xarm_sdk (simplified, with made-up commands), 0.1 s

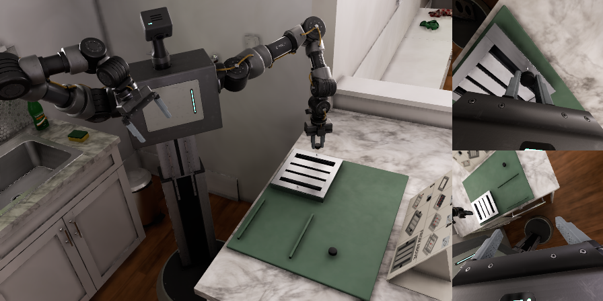R 311 -84 510, 22 38 -90, 53 -82 -22, 110. L 111 598 99, 0 0 -100, 18 98 0, 28. Base. Camera 1426 -111 1184, -79 18 -59, 28 95 -10
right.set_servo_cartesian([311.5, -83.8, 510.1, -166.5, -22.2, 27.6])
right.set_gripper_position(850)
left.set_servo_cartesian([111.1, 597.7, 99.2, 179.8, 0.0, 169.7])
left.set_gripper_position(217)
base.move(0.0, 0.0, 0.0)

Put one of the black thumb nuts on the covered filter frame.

right.set_servo_cartesian([311.6, -83.4, 510.1, -166.5, -22.2, 27.6])
left.set_servo_cartesian([110.2, 596.8, 83.0, 179.7, 0.0, 169.6])
left.set_gripper_position(2)
